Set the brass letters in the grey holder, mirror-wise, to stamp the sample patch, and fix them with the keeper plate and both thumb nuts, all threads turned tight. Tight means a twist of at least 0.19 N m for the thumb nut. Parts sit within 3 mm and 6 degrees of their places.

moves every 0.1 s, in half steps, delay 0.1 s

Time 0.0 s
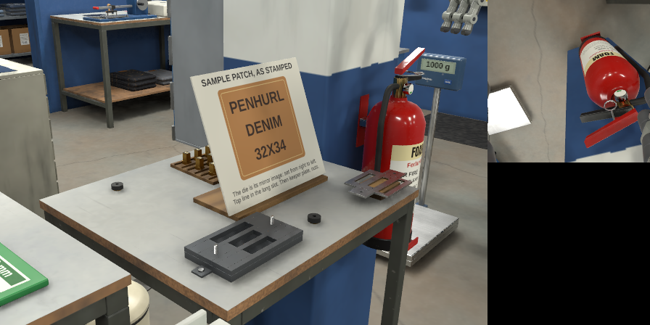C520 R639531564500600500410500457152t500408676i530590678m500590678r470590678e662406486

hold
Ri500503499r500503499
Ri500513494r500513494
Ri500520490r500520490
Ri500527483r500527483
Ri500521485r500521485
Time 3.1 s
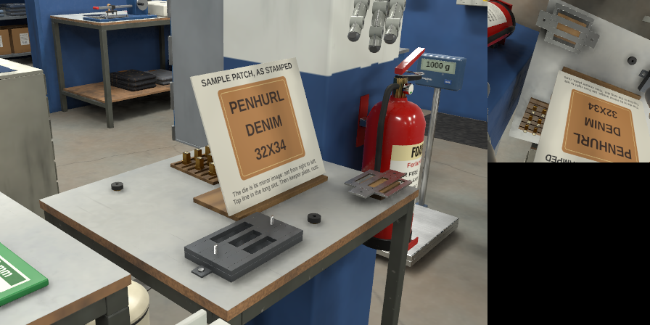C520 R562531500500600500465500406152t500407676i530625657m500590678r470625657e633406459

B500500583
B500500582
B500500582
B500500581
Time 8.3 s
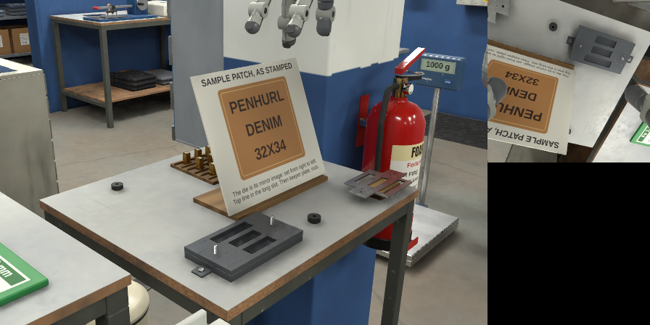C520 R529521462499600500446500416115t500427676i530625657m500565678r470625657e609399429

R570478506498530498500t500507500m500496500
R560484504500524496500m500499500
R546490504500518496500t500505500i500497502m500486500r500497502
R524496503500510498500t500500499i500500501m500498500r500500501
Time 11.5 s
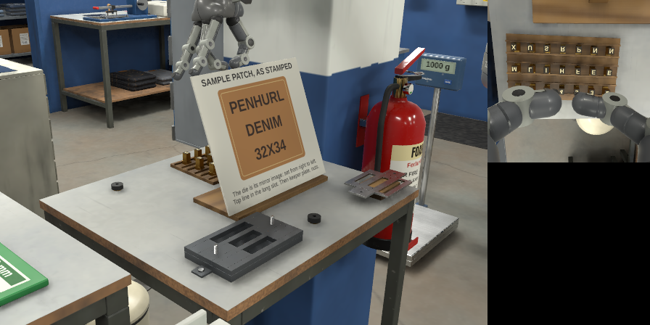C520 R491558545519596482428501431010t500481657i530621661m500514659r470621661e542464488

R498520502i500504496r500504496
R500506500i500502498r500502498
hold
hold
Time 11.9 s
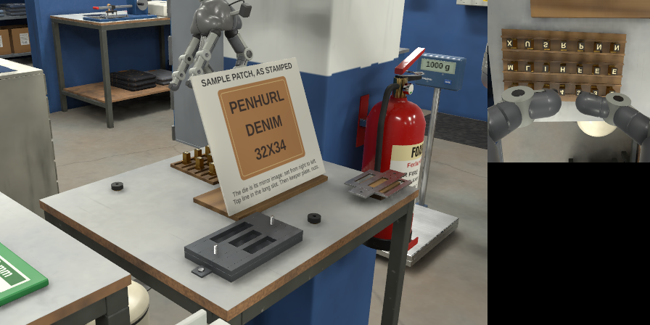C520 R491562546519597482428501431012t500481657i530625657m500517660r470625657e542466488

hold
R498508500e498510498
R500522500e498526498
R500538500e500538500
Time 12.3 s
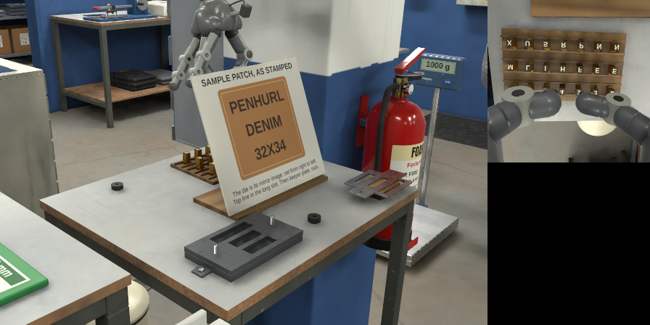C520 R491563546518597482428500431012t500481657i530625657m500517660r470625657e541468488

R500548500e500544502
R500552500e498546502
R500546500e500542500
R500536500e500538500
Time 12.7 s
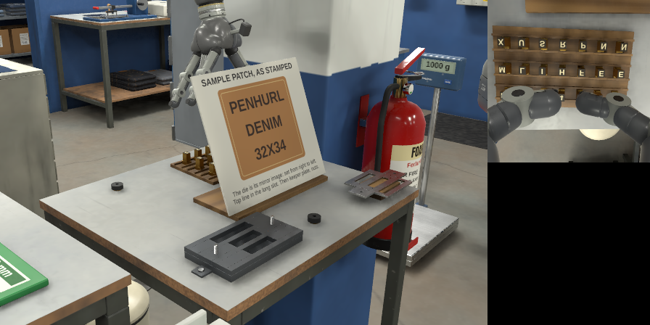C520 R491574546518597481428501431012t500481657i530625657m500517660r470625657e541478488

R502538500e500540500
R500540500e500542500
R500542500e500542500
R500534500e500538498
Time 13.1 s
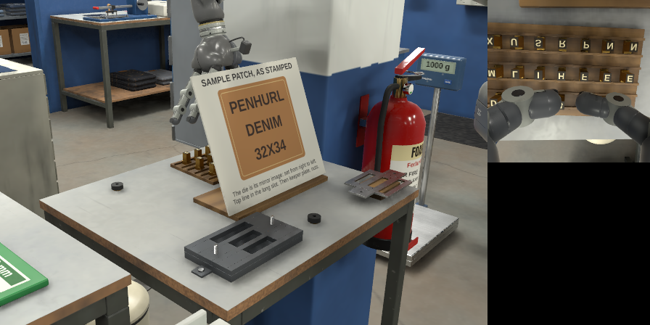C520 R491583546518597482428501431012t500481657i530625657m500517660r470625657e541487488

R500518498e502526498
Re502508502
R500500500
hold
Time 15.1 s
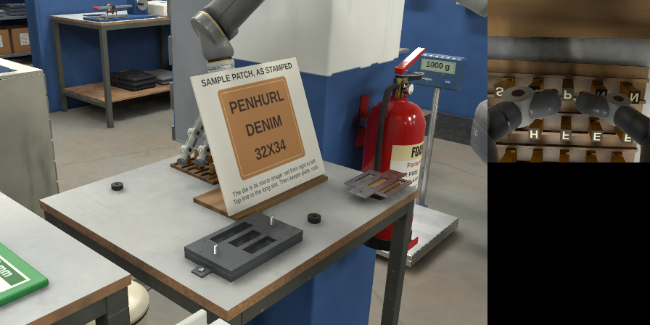C520 R496600532517597483428500430012t500481657i530625657m500517660r470625657e541481483

R500510500
hold
R500500500500500502500
Rt500500501
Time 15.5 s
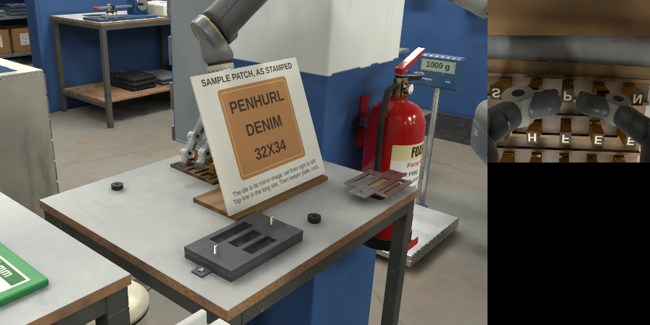C520 R496601532517597483428500430012t500481657i530625657m500517660r470625657e541482483

hold
Rt500504500m500496500
Rt500505500m500495500
hold
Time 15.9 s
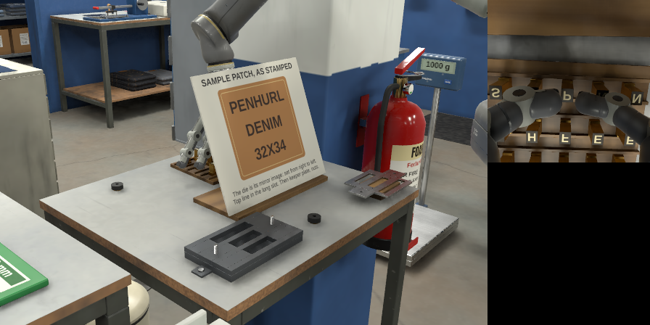C520 R496601532516597483428500430007t500483658i530625657m500514660r470625657e541482483

Rt500504500m500495500
Rt500499500m500499500
Rt500500499i500496503m500498498r500496503
Rt500501499i500494505m500497498r500494505
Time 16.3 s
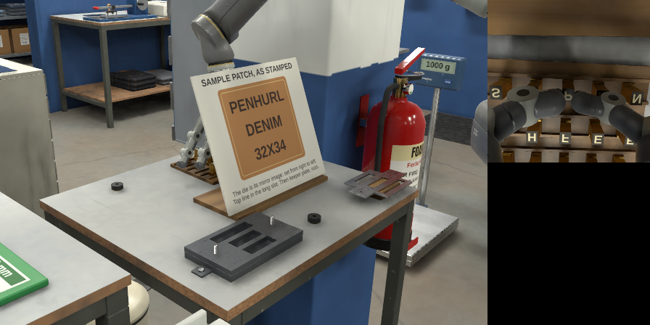C520 R496601532516597483428500430005t500484658i530624658m500512660r470624658e541482483

Rt500502499i500493506r500493506
Ri500495504r500495504
Ri500496503r500496503
Ri500497502r500497502
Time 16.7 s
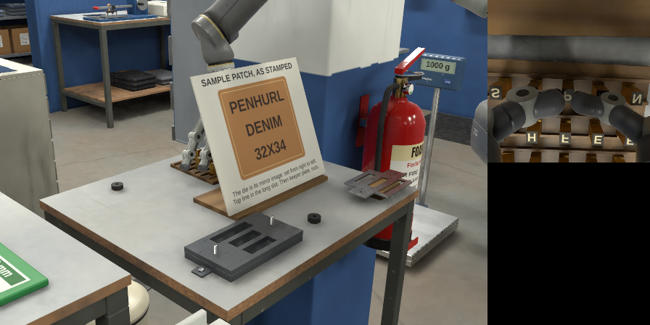C520 R496601532516597483428500430005t500484658i530616664m500512660r470616664e541482483

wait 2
R500492500
R500482502
R492468508
R485456515e494500494
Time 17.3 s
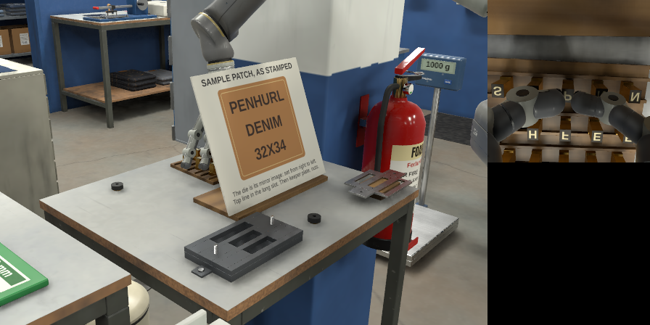C520 R495599533516597483428500430005t500484658i530615664m500512660r470615664e542481483

R483454515e496500494
R486462510
R494478506
R498492502
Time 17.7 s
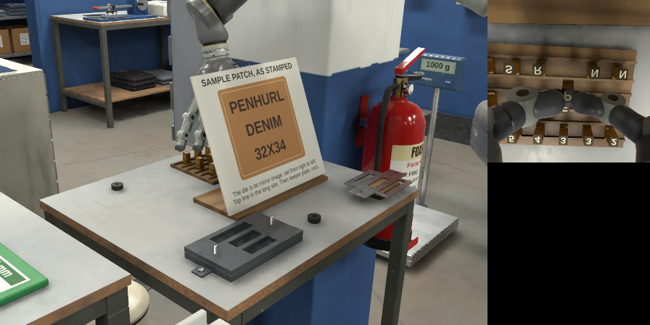C520 R492590536516597483428500430005t500484658i530615664m500512660r470615664e542480482

hold
hold
R486488497
R470478491
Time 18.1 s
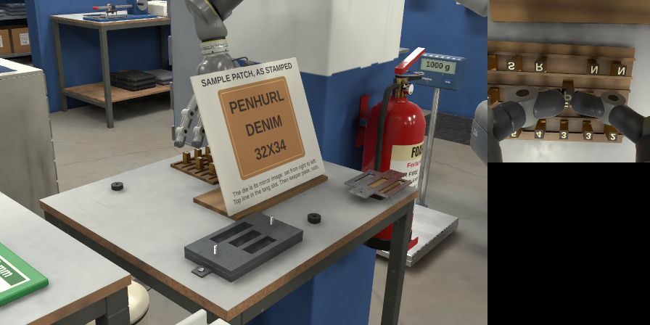C520 R492589536516597482428500430005t500484658i530615664m500512660r470615664e541481482

R451482476
R436494458502498500500
R426504445504498502500
R422506437
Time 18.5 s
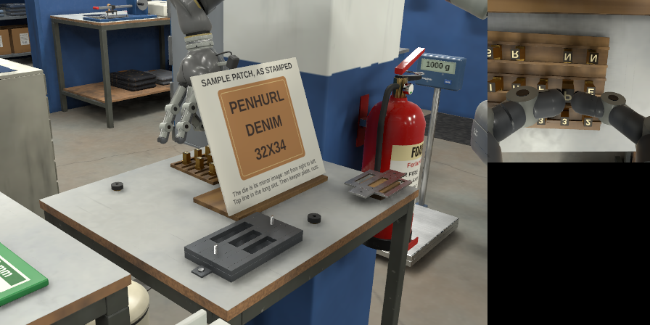C520 R480586529516597484429500430005t500484658i530615664m500512660r470615664e536484477

R424506433502500502500
R425508429502498504500
R429506422502498504500
R435504418
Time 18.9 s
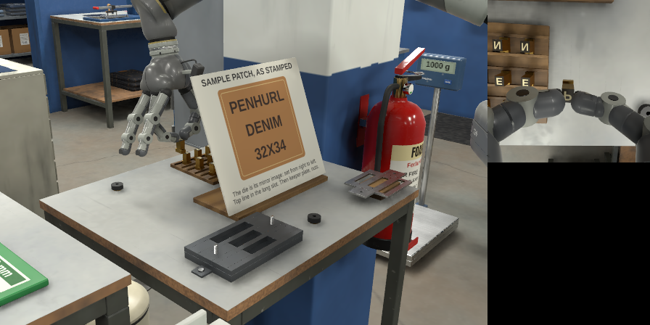C520 R462588514515598486429500429005t500484658i530615664m500512660r470615664e529490470

R447502414502500504500
R459502407
R476496399502498504500
R492496398
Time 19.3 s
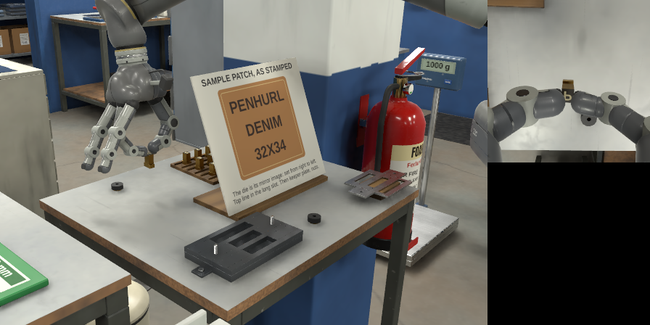C520 R451589494513598487430500429005t500484658i530615664m500512660r470615664e526487459

R508492398502498502500
R524492401502498502500e516430435
R537490405502500504500e526426439
R549490410502500502500
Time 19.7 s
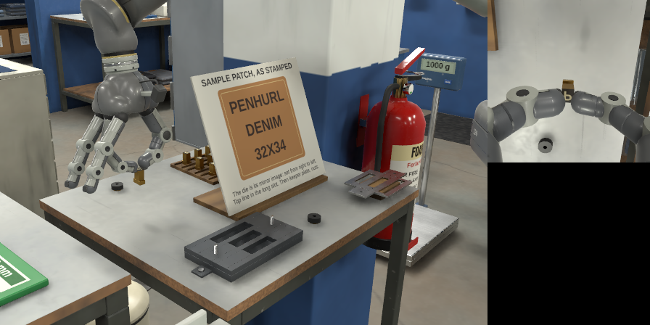C520 R454587471511599489431500428005t500484658i530615664m500512660r470615664e529472445

R565490422502498502500
R576490433
R588490453502498500500
R597490475502498500500
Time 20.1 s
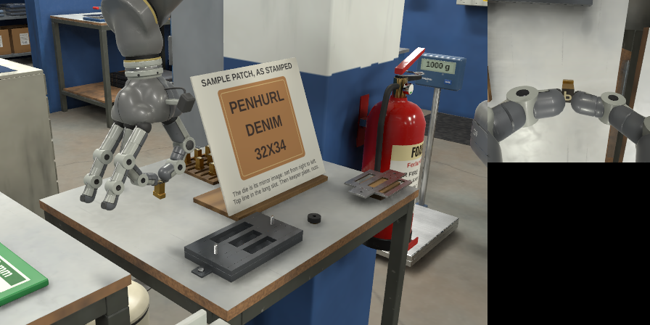C520 R469585454509599491431500428005t500484658i530615664m500512660r470615664e540456437

R602494492502500500500
R602498504502500500500
R590510511
R575524513500498500500
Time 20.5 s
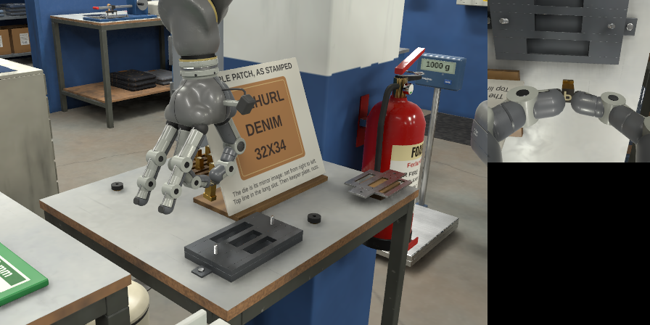C520 R491585453508599493431501427005t500484658i530615664m500512660r470615664e552444436

R548540512
R526548509
R510544506e474518501
R504532504
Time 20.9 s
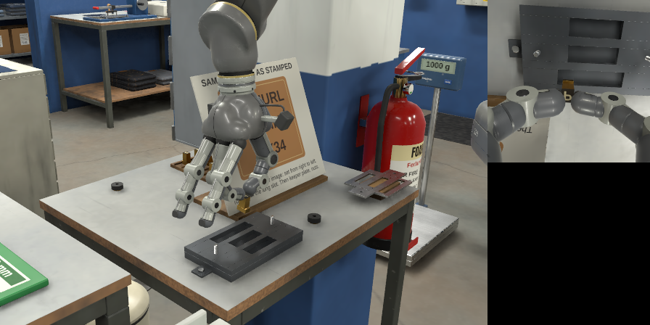C520 R501594455508599493432500427005t500484658i530615664m500512660r470615664e550446438

R502516500
R500504500
R500500500
hold
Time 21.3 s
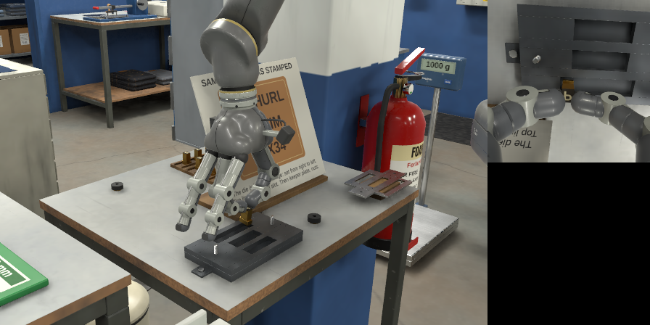C520 R501597456508599493432501427005t500484658i530615664m500512660r470615664e549447438

hold
R500502502502502500500
R502506502
R502508502502500500500
R500506502
R500502498
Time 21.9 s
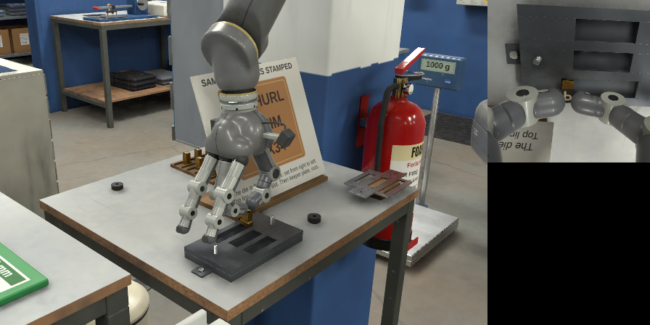C520 R501598456508600495432502427005t500484658i530615664m500512660r470615664e548448438

R502500498
R502502500496500498500
R498506502492500494500
R496508506490500488500
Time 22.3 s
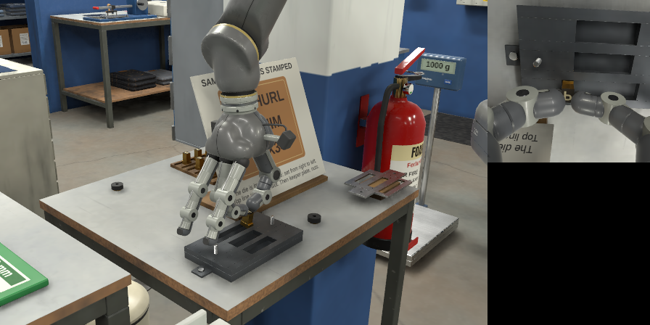C520 R502599456509599493432501427005t500484658i530615664m500512660r470615664e547449440

R496508506490500488500
R498504504494500492500
hold
R500500500
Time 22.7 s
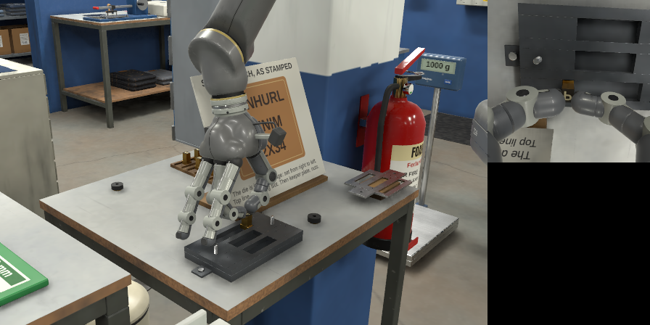C520 R501600457516598487432502427005t500484658i530615664m500512660r470615664e544453443

hold
Rm500498500
Rt500501500m500499500
Rt500499500m500501500
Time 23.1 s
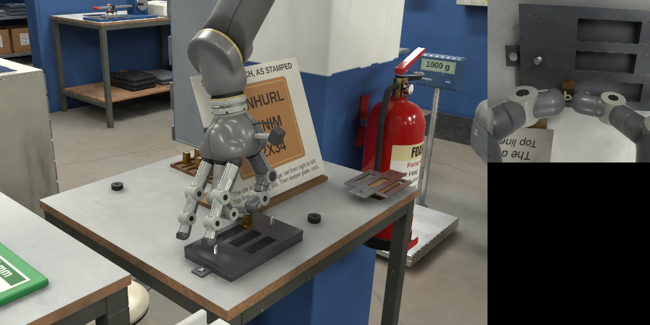C520 R501600457516598487432502427005t500484658i530615664m500512660r470615664e544453443

Rt500497500m500502500
Rt500496500m500504500
Rt500497500i500504497r500504497
Ri500507495r500507495
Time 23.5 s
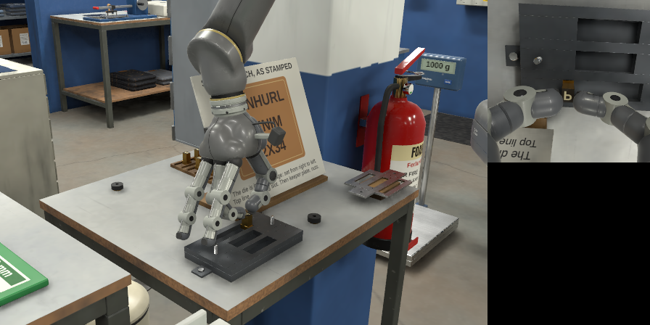C520 R501600457516598487432502427011t500481658i530616664m500515660r470616664e544453443

Ri500507494r500507494
R500498500i500505496r500505496
R500496500
R500492500i500502498r500502498
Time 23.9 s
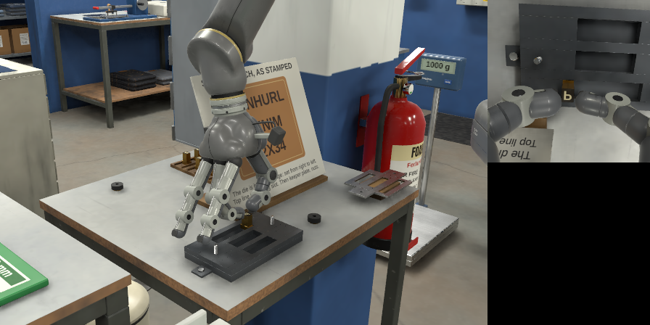C520 R501600457516598487432501427012t500481658i530624657m500516661r470624657e544452443

R496476498
R486462495i500501499r500501499
R459464485502500502500i500503497r500503497
R431476478i500505496r500505496
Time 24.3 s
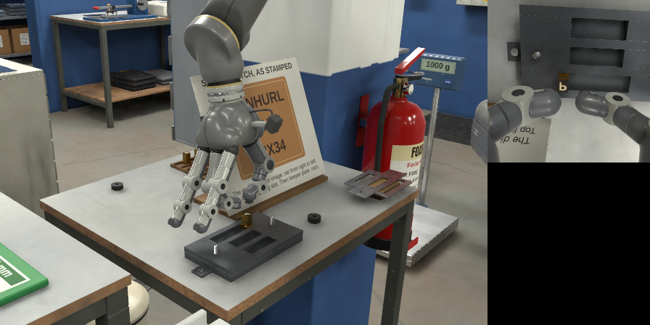C520 R497593455515598488432501427012t500481658i530622660m500516661r470622660e546450440

R409488479502502502500
R399496486502502504500i500502498r500502498
R398502504504502506500
R403504523
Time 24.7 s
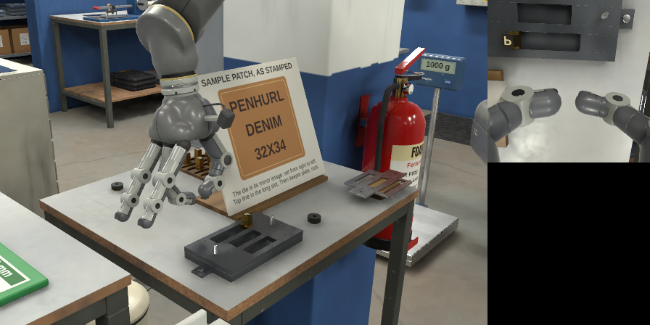C520 R475592453513599490431502428012t500481658i530625657m500516661r470625657e538458438

R414504551502500506500
R427506575504502506500
R443508588504502506500
R453508594502502506500
